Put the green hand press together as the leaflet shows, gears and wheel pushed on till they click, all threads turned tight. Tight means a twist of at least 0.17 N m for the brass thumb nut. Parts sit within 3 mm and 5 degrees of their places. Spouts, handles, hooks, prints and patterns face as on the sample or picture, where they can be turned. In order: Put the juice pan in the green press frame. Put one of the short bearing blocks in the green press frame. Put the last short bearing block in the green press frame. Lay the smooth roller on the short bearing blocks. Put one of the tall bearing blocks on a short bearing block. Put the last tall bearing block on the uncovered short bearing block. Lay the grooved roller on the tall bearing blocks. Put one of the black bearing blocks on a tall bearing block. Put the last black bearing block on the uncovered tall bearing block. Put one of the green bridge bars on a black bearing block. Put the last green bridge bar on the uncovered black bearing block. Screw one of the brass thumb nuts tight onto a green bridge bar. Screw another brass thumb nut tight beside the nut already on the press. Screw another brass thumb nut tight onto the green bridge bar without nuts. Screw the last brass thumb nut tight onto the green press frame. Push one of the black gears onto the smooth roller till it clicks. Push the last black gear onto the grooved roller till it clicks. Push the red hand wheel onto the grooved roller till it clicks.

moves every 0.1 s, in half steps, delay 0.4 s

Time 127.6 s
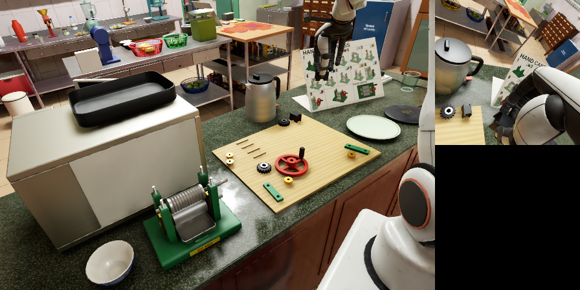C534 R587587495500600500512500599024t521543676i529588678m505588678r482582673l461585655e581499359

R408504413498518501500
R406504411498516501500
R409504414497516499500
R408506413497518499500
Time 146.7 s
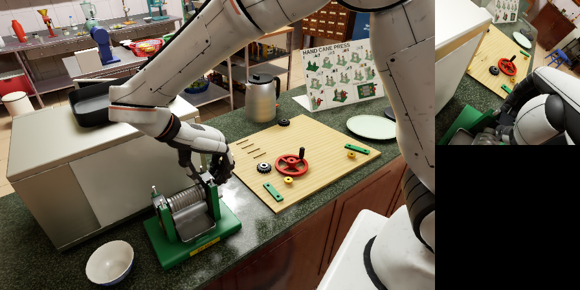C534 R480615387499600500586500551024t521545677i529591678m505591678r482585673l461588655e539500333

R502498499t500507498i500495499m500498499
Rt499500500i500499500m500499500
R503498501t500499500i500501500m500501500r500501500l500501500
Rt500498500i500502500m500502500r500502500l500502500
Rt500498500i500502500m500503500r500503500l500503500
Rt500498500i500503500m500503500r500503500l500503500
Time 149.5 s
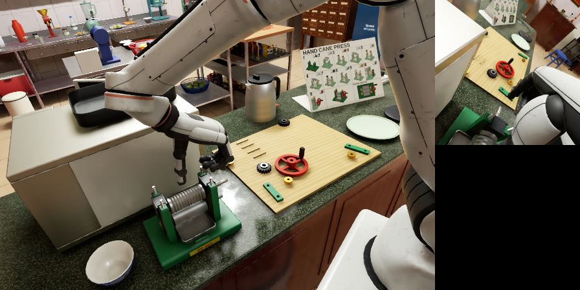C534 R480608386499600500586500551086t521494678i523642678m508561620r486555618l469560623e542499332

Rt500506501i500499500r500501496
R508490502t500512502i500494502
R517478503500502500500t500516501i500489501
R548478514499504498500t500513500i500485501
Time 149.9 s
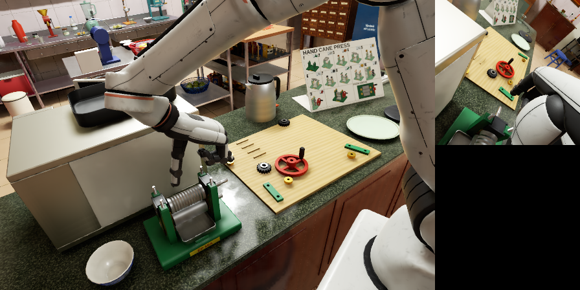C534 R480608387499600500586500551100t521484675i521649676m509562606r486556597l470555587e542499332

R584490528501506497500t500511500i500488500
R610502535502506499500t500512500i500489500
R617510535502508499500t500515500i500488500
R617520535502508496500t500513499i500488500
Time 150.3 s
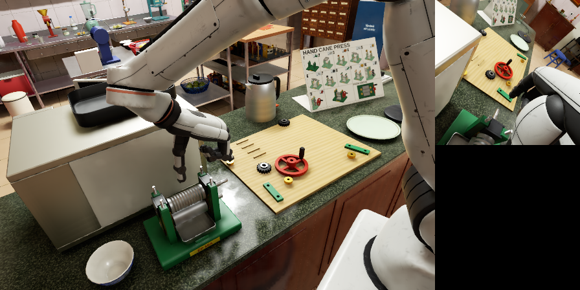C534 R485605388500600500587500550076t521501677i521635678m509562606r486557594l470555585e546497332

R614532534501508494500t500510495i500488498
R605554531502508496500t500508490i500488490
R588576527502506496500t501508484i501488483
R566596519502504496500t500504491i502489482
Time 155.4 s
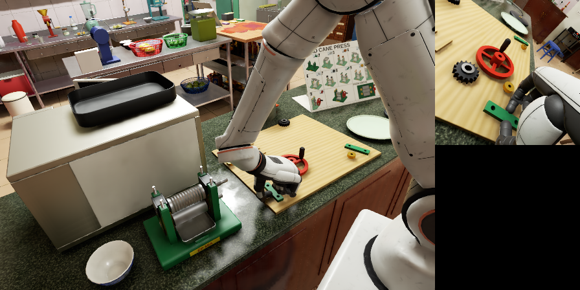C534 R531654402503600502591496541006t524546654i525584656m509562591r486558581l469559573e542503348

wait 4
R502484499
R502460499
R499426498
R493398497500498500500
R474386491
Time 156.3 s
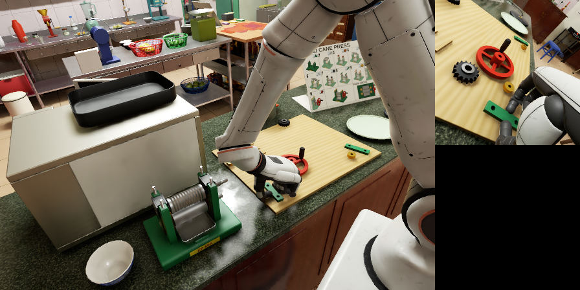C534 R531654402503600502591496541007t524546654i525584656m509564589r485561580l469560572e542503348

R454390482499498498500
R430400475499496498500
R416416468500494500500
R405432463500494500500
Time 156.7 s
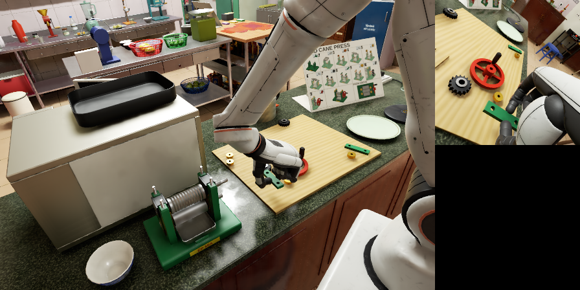C534 R530637402503600503591496542006t524546654i525584657m509564589r485561580l469560572e551497341

R399440462498494501500
R393446459498492501500
R393454459498492501500
R401474460498494501500
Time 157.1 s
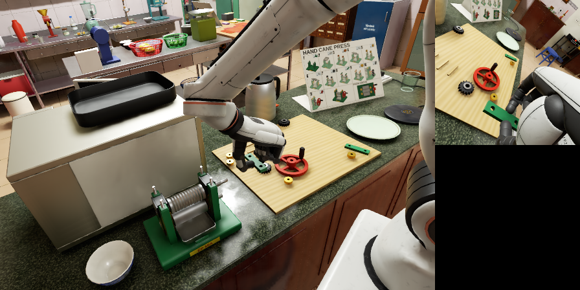C534 R514617396503600503589496544006t524546654i525584657m509564589r485561580l469560572e557493332

R417494466498494501500
R452514482
R482522495
R500516500
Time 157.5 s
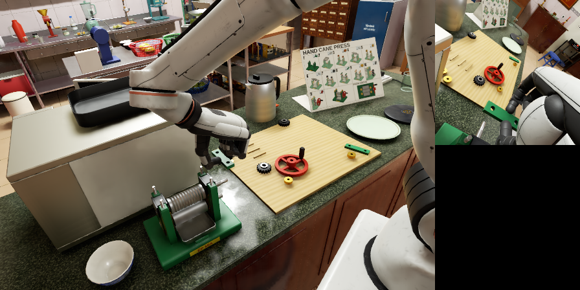C534 R492606387503600503587496549006t524546654i525584656m509564589r485561580l469560572e550495331

R503504501
hold
hold
R503510501502502506500
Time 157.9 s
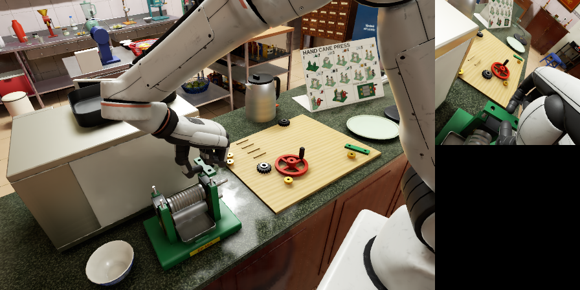C534 R483609384504600503586495551006t524546654i525584657m509564589r485561580l469560572e541499331

R504524499501504509500
R504532499502504506500
R503530501
R503524501
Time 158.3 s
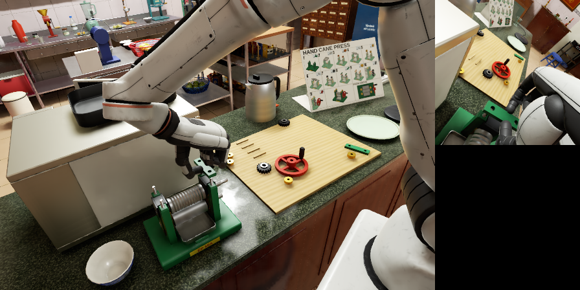C534 R482609384502600503586496551006t524546654i525584657m509564589r485561580l469560572e542499331

R503518501
hold
hold
hold
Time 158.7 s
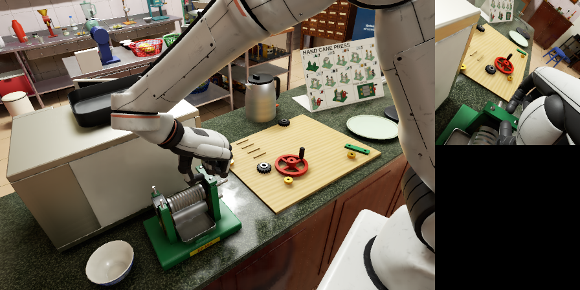C534 R483616384499600504587499549006t524546654i525584657m509564589r485561580l469560572e541499332

Rt501508497i501493497
Rt500503499i500497499
Rt500499500i500501500
R502500499t500499500i500501500
Rt500498500i500502500
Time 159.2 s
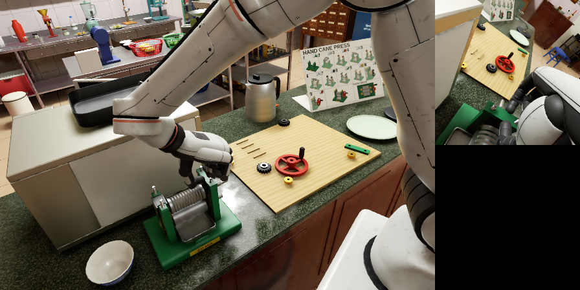C534 R483618384499600504587499549006t524546654i525584657m509564589r485561580l469560572e540500332

Rt500498500i500502500
Rt500494500i499507499m500499503r500499502l500499502
Ri499509500m500499508r500500505
R503498501t500497500i499505500m500499508r500499506l501497507
Rm500500509r501495506l502496506
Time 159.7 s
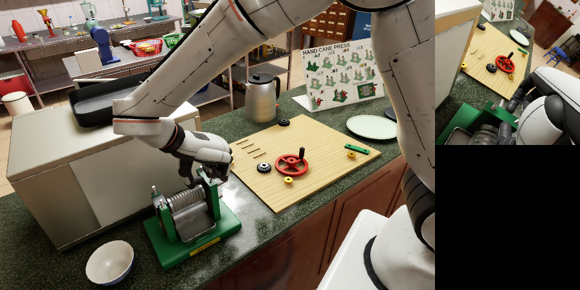C534 R483618384499600504587499549009t524544655i525586657m509564589r485561580l469560572e539500332

Rt500501500m500499508r500496506l501498507
Rm500499506r500499507l501500505
Rm500500503
Rm500500502l501500502
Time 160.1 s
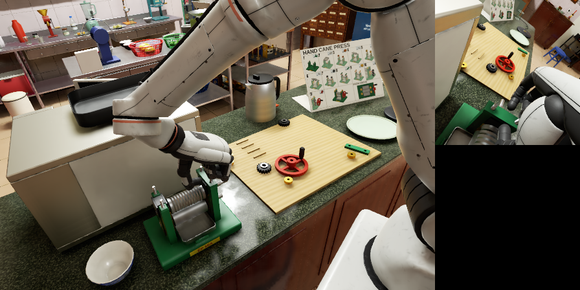C534 R483618384499600504587499549018t524539655i524594656m509563596r486560584l469558576e539500332

hold
R503494501
R503474501
R503452501
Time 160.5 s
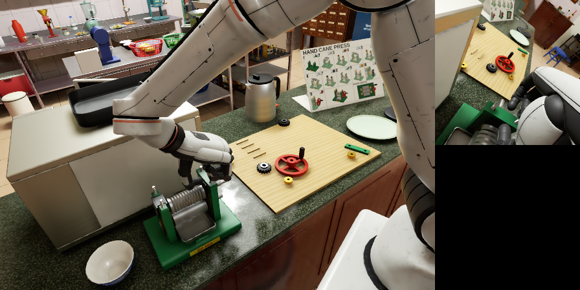C534 R483618384499600504587499549017t524540655i524594657m509562605r486557593l470556584e539500332

R503442501
R503450501
R503470501
hold
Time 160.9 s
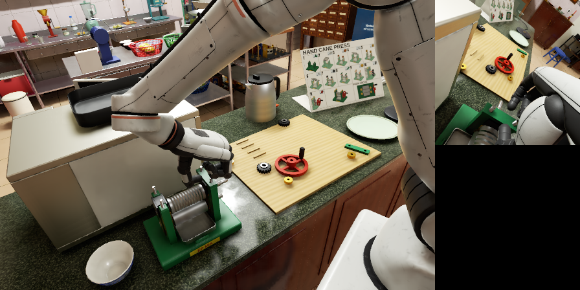C534 R483615384499600504587499549017t524540655i524594657m509562605r486557594l470556584e540499332

hold
hold
hold
Rt500496505i499505507
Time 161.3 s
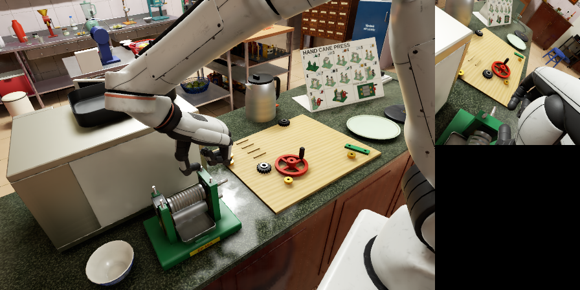C534 R483606384499600504587499549017t524540655i524594657m509562605r486557594l470556584e545497330

Rt500482517i497522519
Rt501464522i496541520
Rt500455514i499540510
Rt497465502i501528499
hold
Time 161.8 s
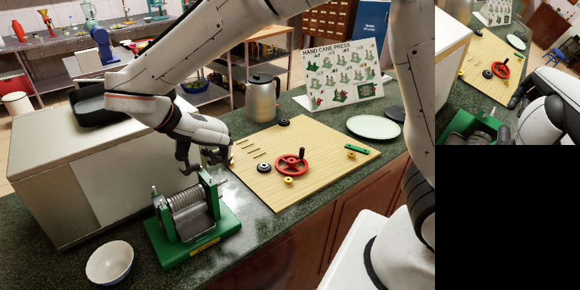C534 R483606384499600504587499549022t524537659i523598662m509562605r486557594l470556584e545497330

hold
hold
hold
hold
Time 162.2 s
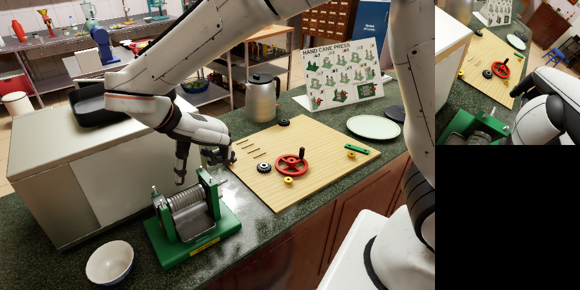C534 R483606384499600504587499549095t523488676i521646677m509562605r486557594l470556584e544497330

R503480501t500511502i500488502
R509464503498496501500t500517502i500483502
R542462523491484501500t500515501i500485501
R578478544484470501500t500510500i500490500
R598498557478462503500t500503500i500496500
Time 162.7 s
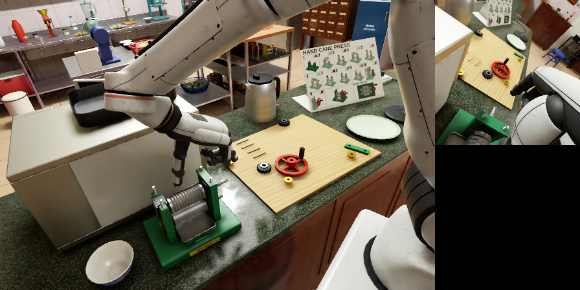C534 R483606384499600504587499549098t521485675i521648676m509562605r486557594l470556584e545497330

R608516560477458501500t500504500i500497500
R612530562478456500500t500504500i500497500m500500499
R608532560479458502500t500500499i500499500m499500500
R605534560481458501500t499500500i500499500
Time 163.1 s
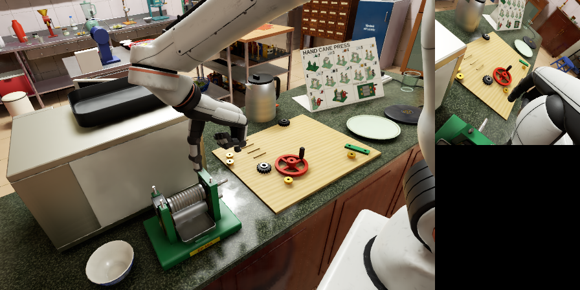C534 R496600391498600492576507564069t522504677i521627678m509562605r486557594l470556584e560492328

R605534560484458501500t500507500i500492500m500500498r500500498l500500498
R607536558487458502500t500502500i500501500m501500500r500500501l500500501
R607536558489456502500i500503500r500500501l500500501
R606536557492456503500
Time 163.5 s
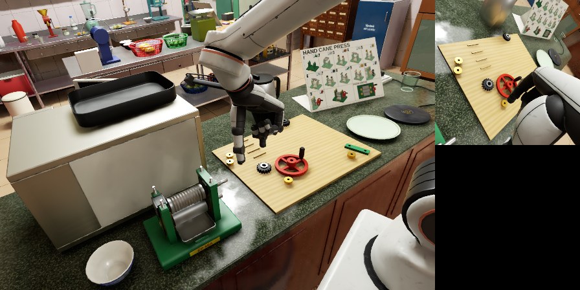C534 R520607403502597474551521583067t521506677i521625678m508562605r486557594l470556584e572490326

R602534555498460504500
R599532551502462506500t500499500
R588528545503464505500
R580526540506468506500
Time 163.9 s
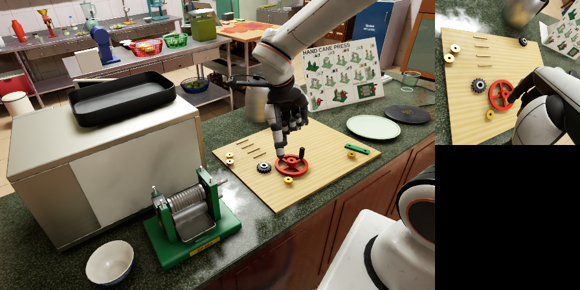C534 R539614414508594466525531592064t521508677i521625678m509562605r486557594l470556585e574490326

R569522535506472506500
R564520531506476506500
R558520529506478506500
R553516525506480506500
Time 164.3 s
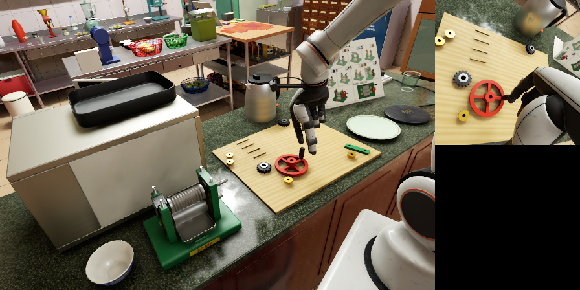C534 R562621425514594469494532594065t521507677i521626678m509562605r486557594l470556585e577491332

R549514523506482506500
R546512522509482506500
R545514520509482506500
R544514519506484506500
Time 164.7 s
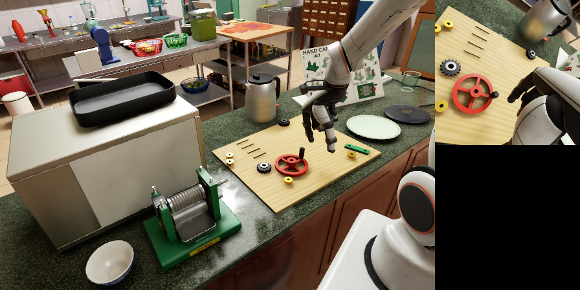C534 R573625431514595473478530593065t521507677i521626678m509562605r486557594l470556585e578491336

R544514519506484506500
R546514522507482507500
R549514523507480507500
R553516525508478509500
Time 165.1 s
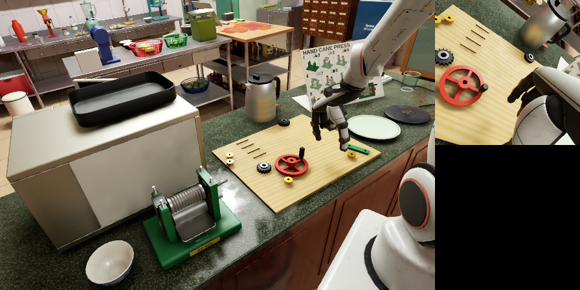C534 R583628436513597480465524591065t521507677i521626678m509562605r486557594l470556585e581492341

R559518528511476509500
R570522532511474509500
R577526535512472511500
R576530534511472512500
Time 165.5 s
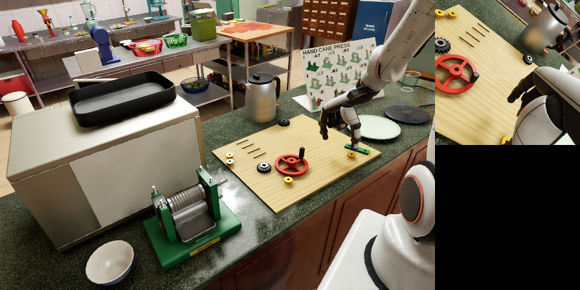C534 R595632442510599487449516585065t521507677i521626678m509562605r486557594l470556585e588496350

R568530529509474511500
R545526520506482506500
R522522512504490502500
R507512503
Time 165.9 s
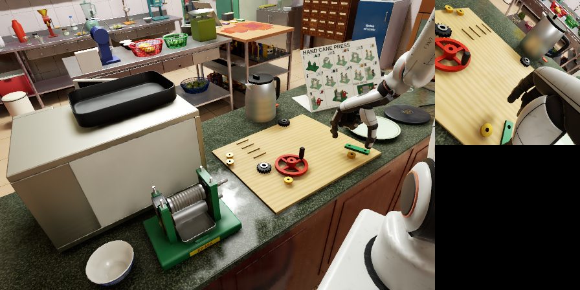C534 R608637449504600495434506575065t521507677i521626678m509562605r486557594l470556585e597501359

R500502500502500499500
hold
hold
hold
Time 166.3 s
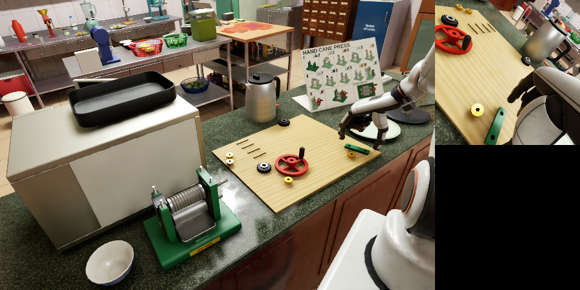C534 R617643454500600499425500566065t521507677i521626678m509562605r486557594l470556585e607510368

hold
R498498497
R495498496
hold
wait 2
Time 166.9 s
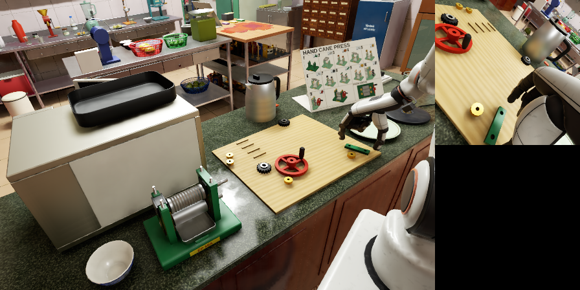C534 R617643454500600500425500566065t521507677i521626678m509562605r486557594l470556585e607510368

R500502500
R500506500
R502514499
R501518497
R501520497
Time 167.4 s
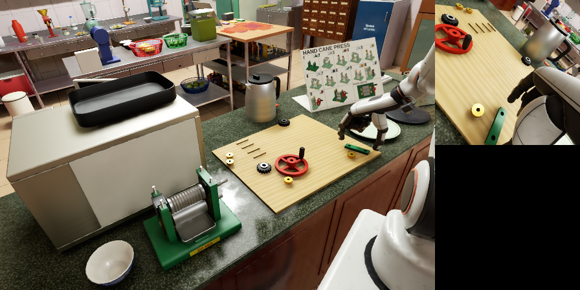C534 R616643453500600500425500567065t521507677i521626678m509562605r486557594l470556585e607510368

R499518498
R499512498
R499506498
R499502498
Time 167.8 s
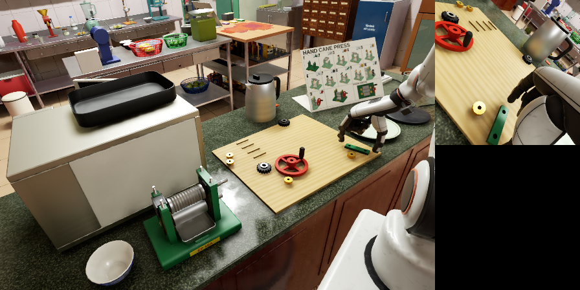C534 R616646453500600500425500566065t521507677i521626678m509562605r486557594l470556585e608512370

hold
hold
Rt500505500i500496500
hold
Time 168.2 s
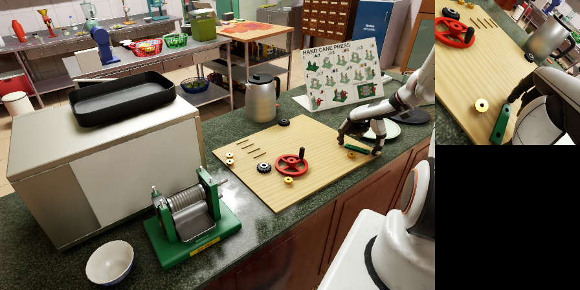C534 R616648453500600500425500567065t521507677i521626678m509562605r486557594l470556585e608513371

Rt500505500
Rt500505500i500495500
Rt500505500
Rt500505500i500495500
Rt500505500i500495500
Rt500505500i500495500
Rt500505500i500494500
Rt500505500
Rt500505500i500494500
Rt500505500
Rt500505500i500494500
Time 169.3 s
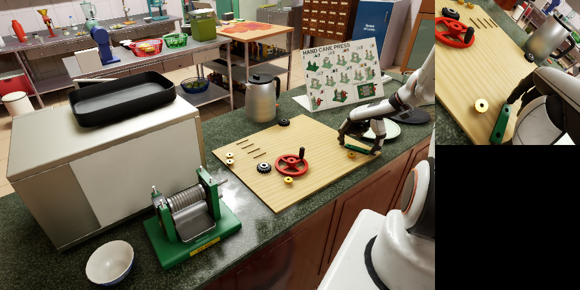C534 R616648454500600500425500567057t521513676i521621678m509562605r486557594l470556585e608513371

Rt500505500
Rt500501500i500499500
Rt500507500i501493500m500500499r500500498l501500499
Rt501514499i502486499m500500495r500500496l501500496
Rt501519499i502481499r500500496
Rm500500495r500500496l501501496
Rt501519498i501481498m500500496r500500496l501501496
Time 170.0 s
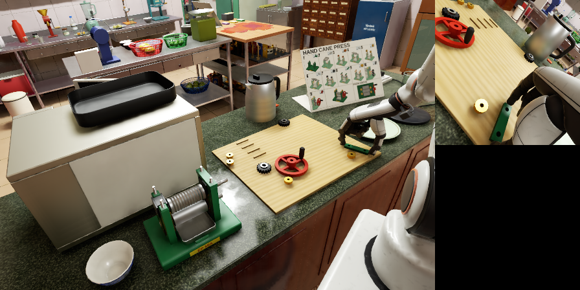C534 R616648454500600500425500567053t521515676i521618678m509562605r486557594l470556585e608513371

Rm500500496r500500496
Rm500500496r500501496l500501497
Ri502481499m500500496r500501496l500501497
R499494498m500500496r499501496l500501497
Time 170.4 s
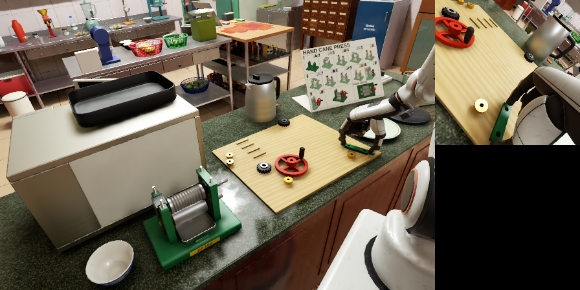C534 R616648454500600500425500567050t521517677i521616678m509562599r486557589l470556580e608513371

R499476498m500501496r499501496l500501497
R484452491
R459430479497502499500t501513499i501487498m500502498r500502499l500501499
R431422465495504496500t500514499i500487498r500502499
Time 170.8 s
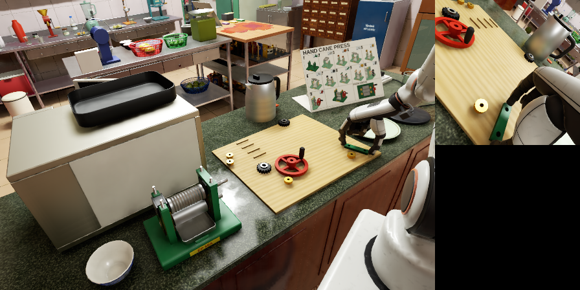C534 R616648454500600500425500567050t521518677i521616678m509562594r486558584l470558575e608513371

R407438452494504494500t500512498i500490498r500502499
R397456447492504496500t499493502i498506502m499498516r500498513l501496512
R433476465493504497500t499495502i498504502
R475492488t499497502i499502502
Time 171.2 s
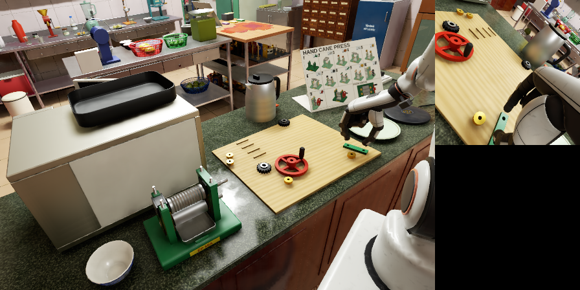C534 R609635450501600498426502568019t522539675i523594676m509564590r486559580l469559573e600503361

Rt500504501m500501503r500500503
R500500500500500500500t500505500i500496500
Rt500505500i500495500
Rt500505500i500495500
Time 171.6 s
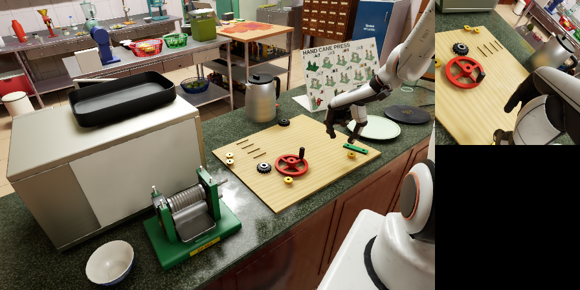C534 R594629442505600495429507570021t521537676i521597678m509561604r486557592l470555584e592497352

Ri500495500
Rt500504500i500495500
Rt500504500i501495500
Rt500505500i501495500
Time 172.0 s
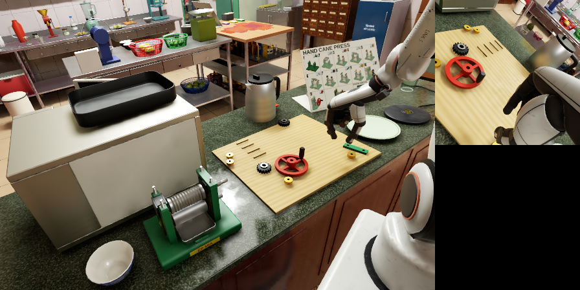C534 R594629442505600495429507570013t522543677i522592678m509562605r486557594l470555585e591497352

Rt499504500i500495500
R499498498t500505500i500495500
Rt500505500i500494500
Rt500505500i501494500
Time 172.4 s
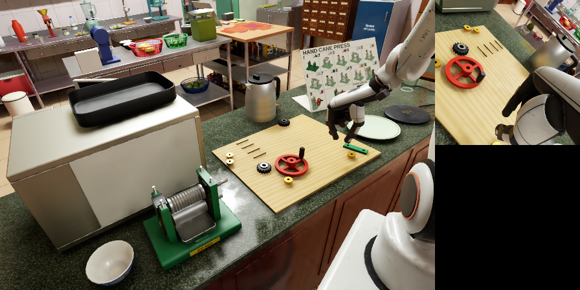C534 R594629442504600495428507570004t522549677i523585678m509562605r486557594l470555585e592497352

Rt500505500i500499501
Rt499499500i500503501m500500502
Rt499480504i499519504m499502522r500498511l500500502
Rt499453504i499545503m497526555r499503540l502496524
